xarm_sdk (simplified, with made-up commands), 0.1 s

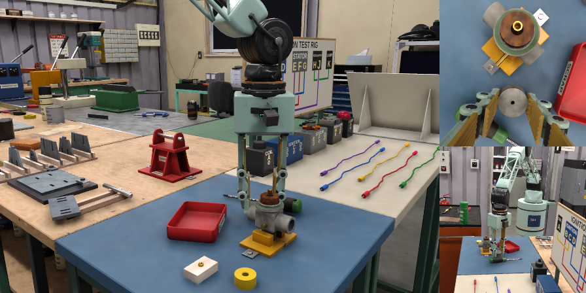R 888 -423 38, 0 0 -100, -61 79 0, 47. Camera 273 -836 359, 73 63 -25, 65 -76 -1
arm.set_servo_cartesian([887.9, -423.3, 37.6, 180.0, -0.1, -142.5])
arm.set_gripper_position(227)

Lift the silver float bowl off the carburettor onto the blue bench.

arm.set_servo_cartesian([887.8, -423.3, 36.6, 179.9, 0.0, -142.3])
arm.set_gripper_position(301)
